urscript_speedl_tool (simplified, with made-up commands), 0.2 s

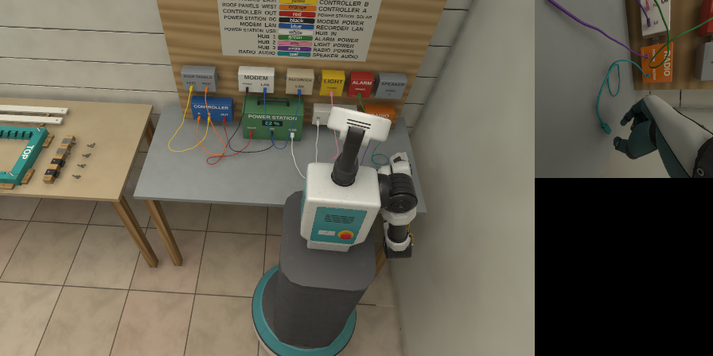R 639 1300 1043, 62 76 20, -27 -3 96, 12, tips 15 27 124, 15 66 126, 6 43 74, -10 40 66, -22 39 59. Base. Camera 2168, 1 80 60, 100 -1 0

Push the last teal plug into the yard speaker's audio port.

speedl(in_tool([0.032, -0.002, 0.034, -0.01, -0.45, 0.01]), a=5)
rq_move(223)
set_thumb([0.000, 0.000, 0.000])
set_index([0.000, 0.000, 0.000])
set_middle([0.000, 0.000, 0.000])
set_ring([0.000, 0.000, 0.000])
set_little([0.000, 0.000, 0.000])
set_base([0.000, 0.000, 0.00])
